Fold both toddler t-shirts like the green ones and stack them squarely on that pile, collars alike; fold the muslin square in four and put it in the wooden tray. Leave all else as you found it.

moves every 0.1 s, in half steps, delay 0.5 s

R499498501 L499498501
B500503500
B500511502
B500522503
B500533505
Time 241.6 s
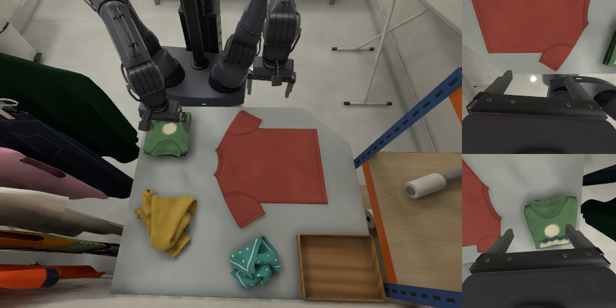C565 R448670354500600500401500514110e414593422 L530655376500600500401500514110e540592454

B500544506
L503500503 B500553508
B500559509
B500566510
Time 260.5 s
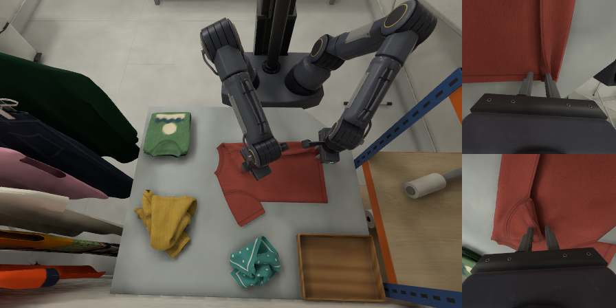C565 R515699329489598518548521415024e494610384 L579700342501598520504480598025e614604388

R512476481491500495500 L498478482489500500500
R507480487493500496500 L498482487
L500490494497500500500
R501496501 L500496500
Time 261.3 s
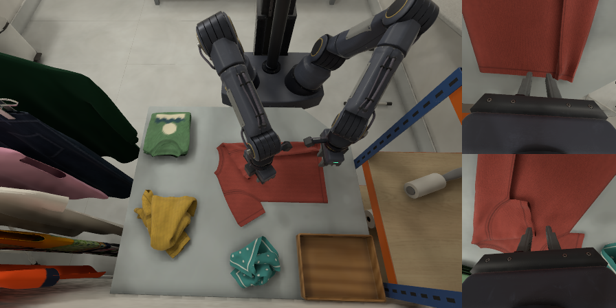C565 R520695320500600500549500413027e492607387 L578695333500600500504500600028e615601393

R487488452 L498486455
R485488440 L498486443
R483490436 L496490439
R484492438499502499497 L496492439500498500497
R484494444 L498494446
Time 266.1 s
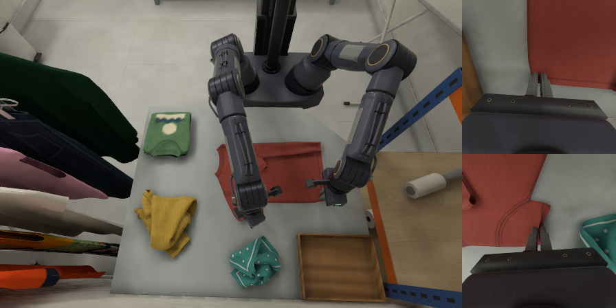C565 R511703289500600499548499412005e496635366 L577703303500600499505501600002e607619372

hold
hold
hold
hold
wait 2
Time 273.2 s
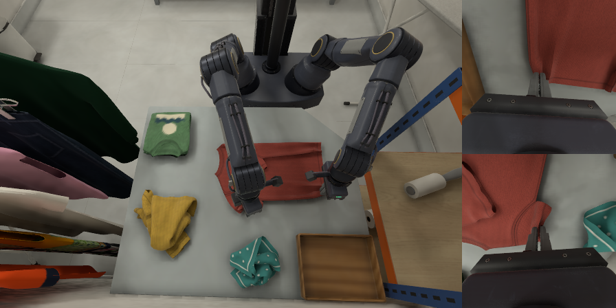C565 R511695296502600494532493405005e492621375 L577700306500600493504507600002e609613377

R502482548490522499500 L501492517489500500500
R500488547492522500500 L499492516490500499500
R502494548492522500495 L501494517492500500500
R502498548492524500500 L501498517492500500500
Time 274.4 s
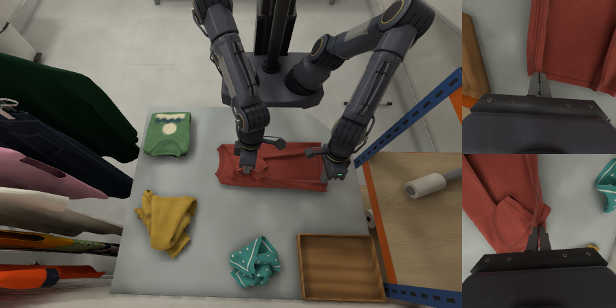C565 R512686324494596473481472406003e490594406 L577696315499596473504527596002e613601392

R500526530492522503500 L499510510492500500500
R501526525493520505500 L500510508492500500500
R501522520494516503500 L499506507492500500500
R501516514494512503500 L500504506494500500500
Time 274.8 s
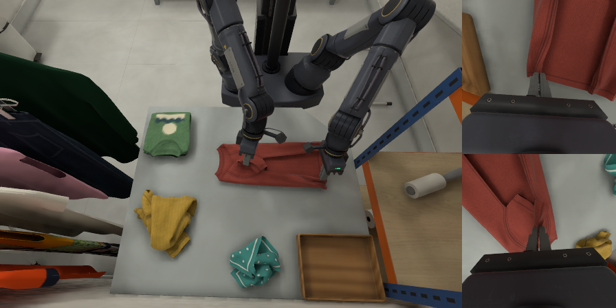C565 R512690331488594469468467411003e493592410 L578697318499594467503533594002e612600394

R499510510496510502500 L500502506497500500500
L500502503497500500500
R499502501
hold
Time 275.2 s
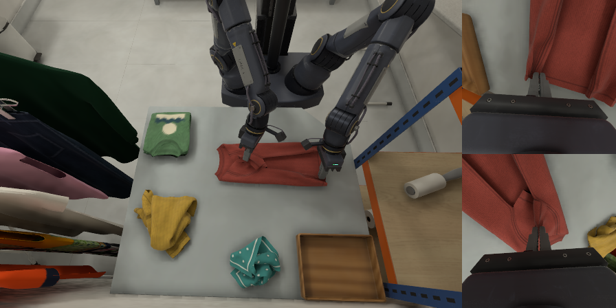C565 R512695337481592466456461419003e498591412 L578699320499592461503539592002e611598396

hold
hold
hold
hold
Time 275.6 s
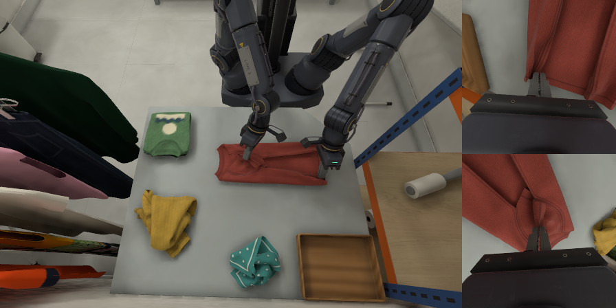C565 R512698339477591465451458424003e502592412 L578700320498591458503542591002e611598397

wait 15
L499494507
L500490511
L501490514
L499492516
L501494514
L499498513
L499502510
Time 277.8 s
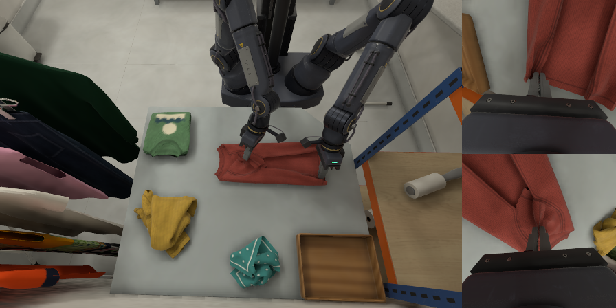C565 R512698339477591465451458423003e502592412 L578700321499591458503542591002e611598397

L499504507
hold
L500500503
hold
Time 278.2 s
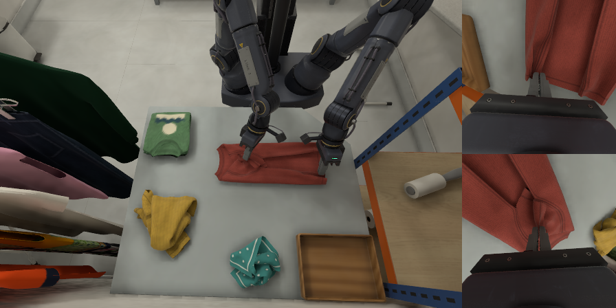C565 R512698339477591465451458423003e502592412 L578699323499591458503542591002e611596400

hold
hold
hold
hold
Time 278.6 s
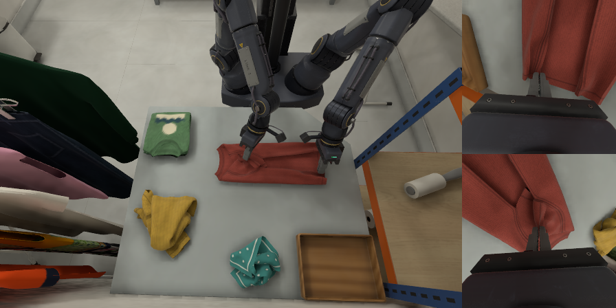C565 R512698339477591465451458423003e502592412 L578700325499591458503542591002e611596400

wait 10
R500498503500500500510 L500498503500500500510
R500498503500500500505 L500498503500500500506
R500498503500500500511 L499498501500500500511
L499498501
R500498503
L500498503
hold
hold
R499498501500500500508 L500498503500500500508
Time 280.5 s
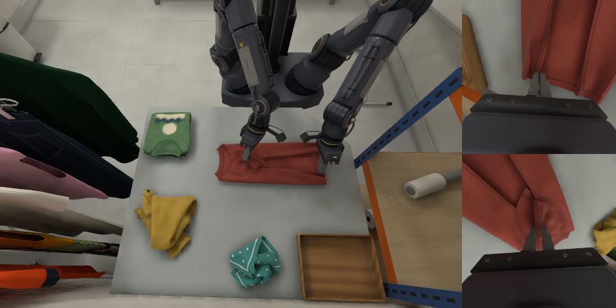C565 R512698339477591465451458423012e502592412 L578699325499591458503542591004e611596400

R500498503
hold
R503500506504500498500 L500500506506500500500
R503500508510500493500 L499500510514500499500
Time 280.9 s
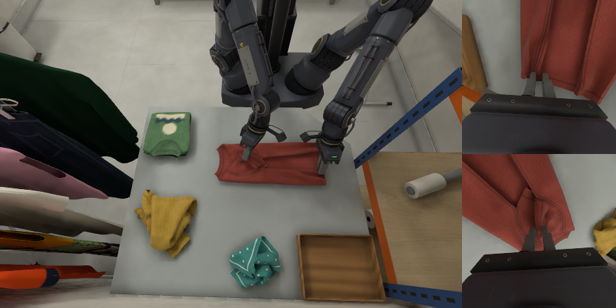C565 R512698339477591465451458423014e502592412 L578699325499591458503542591013e611596400

R506498511515500490500 L499500513520500499500
R509498517517500488503 L499500518523500499500
R512500522517500488500 L501502523523500499500
R515500525517500488500 L499502524523500499500
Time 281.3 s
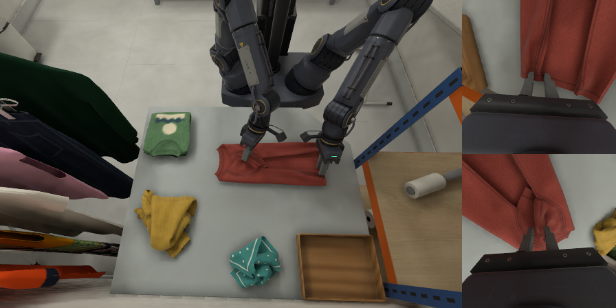C565 R512698339477591466451459423022e502592413 L578699325499591459503541591021e612596400

R517500526518500489500 L501502525523500499500
R517500526518500489500 L501502525523500499500
R515500525515500490500 L501500525521500501500
R512500525515502490500 L501498523520500499504
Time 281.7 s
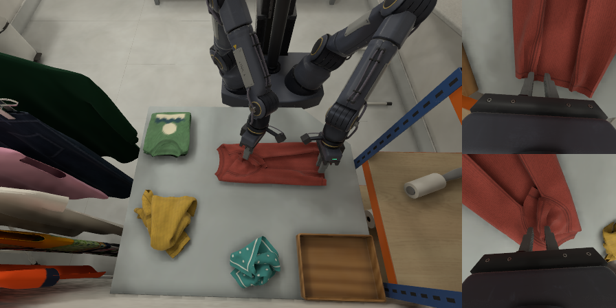C565 R514698342484596475448470420022e498592411 L578700328499596472503528596021e613598398

R514490524514500491500 L501490520515500498500
R512480522512500492500 L499480518511500500505
R512472519510500493500 L499472516507500501500
R509474517508500494500 L500474511506500500500
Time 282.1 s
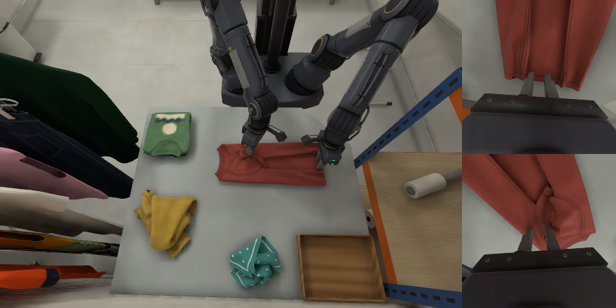C565 R517698347492599487446485417025e494592410 L578700333500599488503512599021e614599396

R505482510506500497500 L500482508
hold
hold
hold
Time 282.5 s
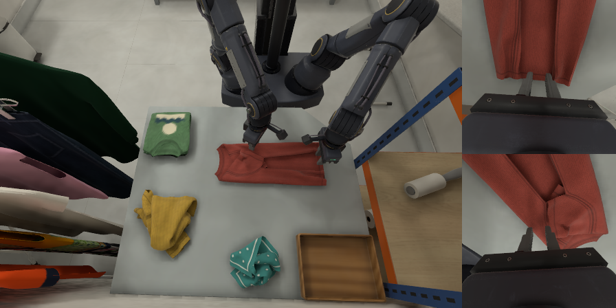C565 R520695352498600497446497416025e491592411 L578697337500600498504502600026e615599395

hold
hold
hold
R501498496500496500500 L500498503500496500500
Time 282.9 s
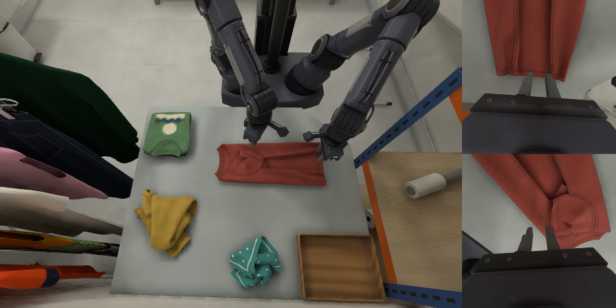C565 R521693353500600500446500416025e490592411 L578695338500600500504500600026e615599396

R505496488500490500500 L500496506499492501500
R508494480500486500500 L500494508499488501500
R510494474500480500503 L499492510497484500503
R513492466500474500500 L499492513496480502500
R514492458500470500500 L501490514496476502500
R517490456499468499500 L501490514496472502500
R520492455499466499500 L501490514496472502500
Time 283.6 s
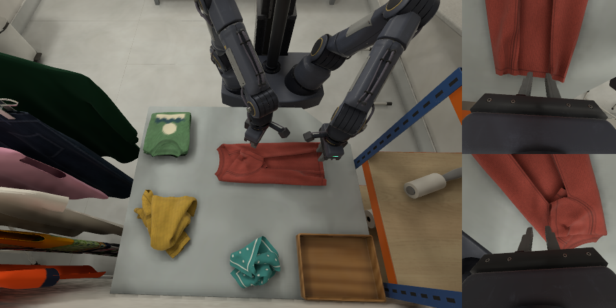C565 R522692351500600500450500414025e490592410 L578694338500600500500500600026e615599397

R521492457500466500500 L499492516496472502500
R524492459500466500500e521518468 L501492514496472502500
R524492462500466500500 L499492513496470502500
R524492465499466499503 L499492513496472502503
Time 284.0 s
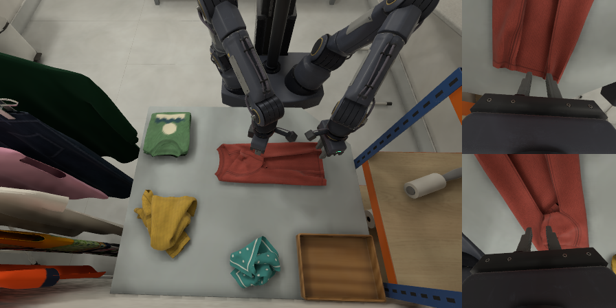C565 R525691343500600500467500406028e492595405 L578693340499600497484503599029e615597400

R524494465499466499500 L499494513494472503500
R526494469500466500504 L499494513494472503504
R530496473499466501500 L500494511496472502500
R529496478497466500500 L502496510497472503500
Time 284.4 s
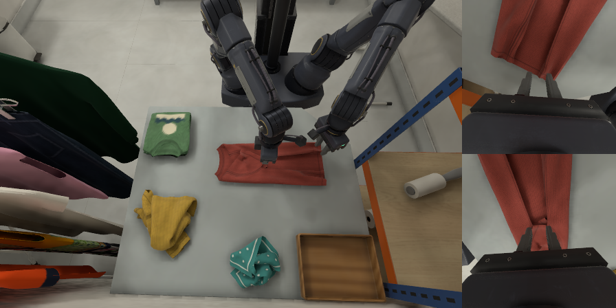C565 R529689334500600501491501400028e495599398 L578691343499600494464505593029e615595404

R530496482499466499500 L500496508496472502500
R531496485500466500500 L499496510496472502500
R533498487500466500500 L497498509496474502500
R535498492500464500500 L499498507496472504500
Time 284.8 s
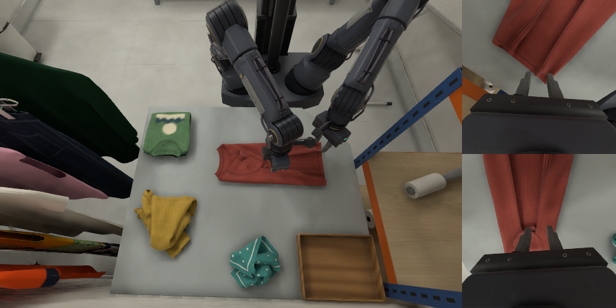C565 R535688327500600501516501401032e498603392 L578690345498599490446508584033e616593408

R539498493499464499500 L500498506497474503500
R545500495499462499500 L500498506499474504500
R551500495500460500500 L500500506499476504500
R552500494500460500500 L499500507496476504500
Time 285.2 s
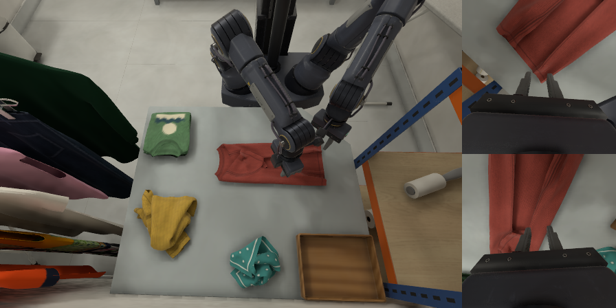C565 R541688322500600500540500408032e501607387 L578690347499599487430509571033e615592411

R558500494500462500500 L499500507496474504500
R556502495499462499500 L499502507499474504500
R555502494499462499500 L499502504499476504500
R553502492500462500500 L499502504497476503500
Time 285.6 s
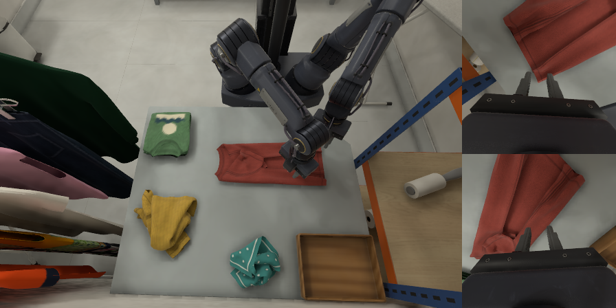C565 R550688321500600500563500422032e505610384 L579690348499599485417507556033e615591413

R552502494500460500500 L499502504496474504500
R548504495500460500500 L499502504497474506500
R539504496499462499500 L499502504499474504500
R532504497499462499500 L500502503497476503500
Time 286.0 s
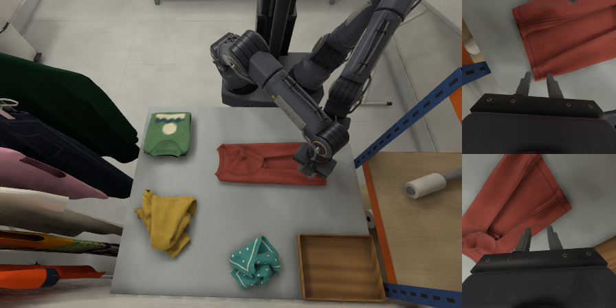C565 R561688319500600500582500443032e512616380 L579690349499599483408505540033e615591415

R523502499499462499500 L500504503496476504500
R516504501500464500500 L497504503496476504500
R507506501500476500500 L497504503500484503500
R501510501500488500500 L499506501
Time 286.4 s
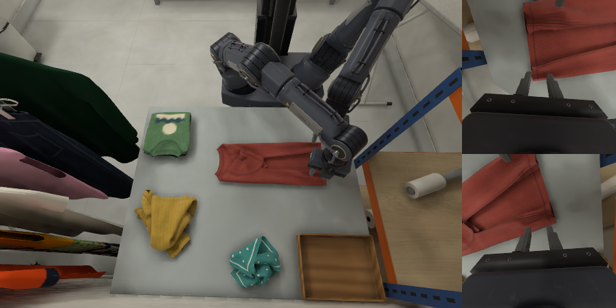C565 R573689317500600500596500472032e522625376 L579691349499598481402502520033e615591416

R499510501 L499506501500498500500
R499512501 L500508503
R499512501 L499508501
R497512500 L499508501
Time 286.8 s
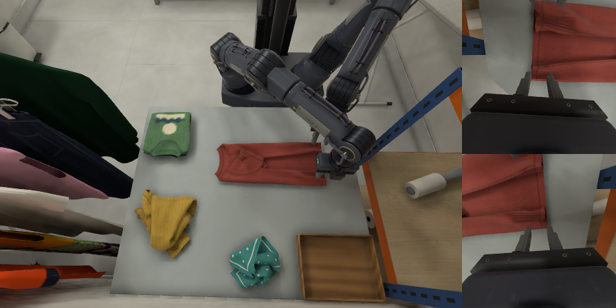C565 R577690317500600500600500494032e525627376 L578692349499598479400500505033e614590416

R497510503 L499504501
R497506503 L500502503
R499502501
hold
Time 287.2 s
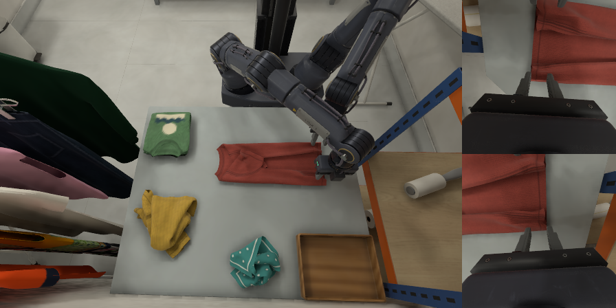C565 R577693317500600500600500496032e525628375 L579694349499598480400500504033e614590415

hold
hold
hold
R496502507 L496504502
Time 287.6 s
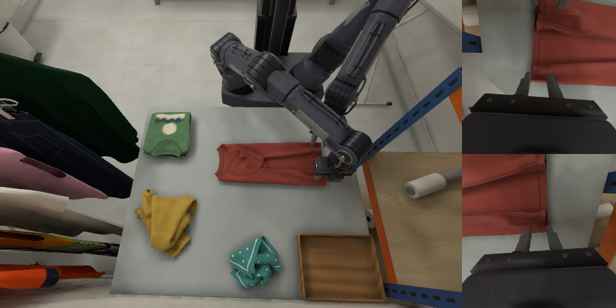C565 R577695317500600500600500496032e525629375 L579695349499598480400500504033e613591414

R495506512 L494508503
R493512513 L493512505
R495514512 L493514505
R496516507 L494516503
R497516503 L499516501
R499514501 L499514501
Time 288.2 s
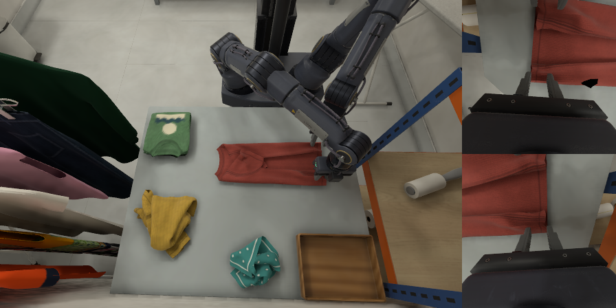C565 R577696317500600500600500496032e524629375 L578696349499598480400500504033e613591414

R500512503 L499510501
R500506503
hold
hold
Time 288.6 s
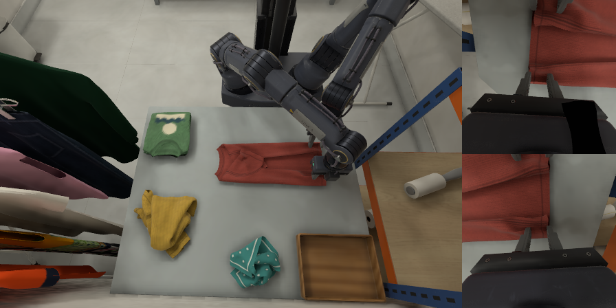C565 R576699319500600500600500496032e523627375 L578699350499598480400500504033e611591411

hold
L499500501
R499502501 L499502501
R499504501 L499504501
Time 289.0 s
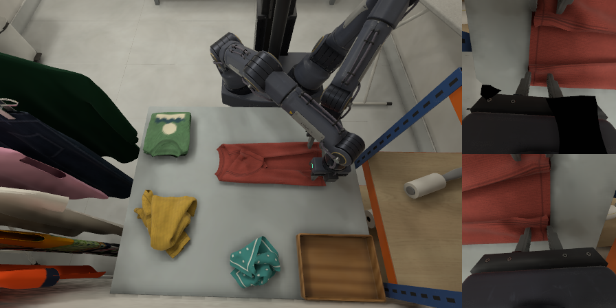C565 R576701319500600500600500496032e523628375 L578701350499598480400500504033e611591411

R499506501 L500504500
R499504501 L500504500
R499506501 L500504500
R499506501 L499502501
hold
R499504501500500500503 L499502501
R499506501500500500503
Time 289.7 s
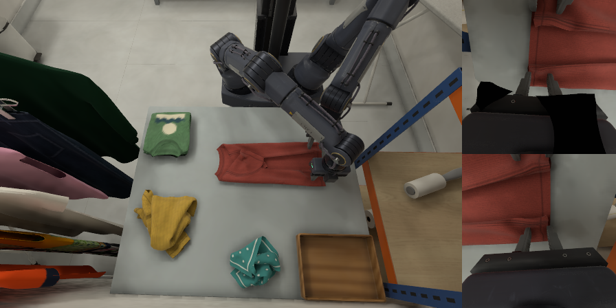C565 R576702319500600500600500496032e523628374 L578702350499598480400500504033e610592410

R499504501500500500503 L500504500
R499504501500500500503
hold
hold
hold
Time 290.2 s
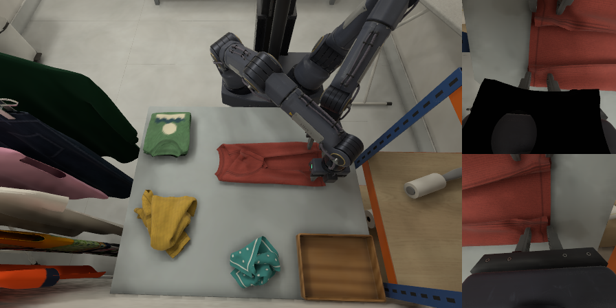C565 R576703319500600500600500496032e523629374 L578702350499598480400500504033e610592409

hold
R497504503500500500493 L497502500497500500495
R496506502 L496502502
R493506502500500500494 L494504500500500500490
R492504503 L493504502
R492504503499500501494 L493504502500500500493
